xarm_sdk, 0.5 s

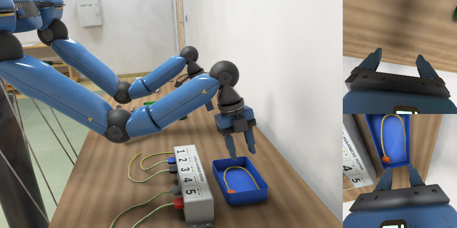R 699 -302 144, 20 -8 -98, 97 14 19, 44. L 680 161 120, 31 -3 -95, 0 100 -3, 94. Base. Camera 498 -1000 562, 2 93 -38, 100 -5 -8
right.set_servo_cartesian([698.9, -302.0, 144.3, 169.0, 5.8, 97.1])
right.set_gripper_position(400)
left.set_servo_cartesian([680.4, 160.7, 119.7, -178.2, 17.8, -179.7])
left.set_gripper_position(850)
base.move(0.0, 0.0, 0.0)

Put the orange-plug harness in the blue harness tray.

finish()
